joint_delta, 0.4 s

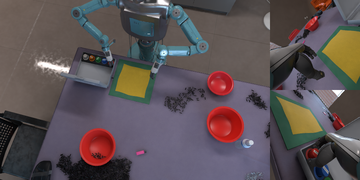R joints 64 64 -102 123 -164 42 -117, 385 -214 46, 0 0 -100, 87 49 0, 44, tips 15 18 124, 21 77 126, 5 77 125. L joints 57 55 -64 132 35 -81 63, 441 190 182, 0 0 -100, -99 14 0, 62, tips 15 -8 124, 21 -85 125, 4 -85 125. Torso joints 306. Base. Camera 1099 315 1800, -28 -13 -95, -29 95 -5

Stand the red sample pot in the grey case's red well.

R545506517550564558487501t500499500i500499500m500500500 L489453484464457485523501t500499500i500500500m500501500
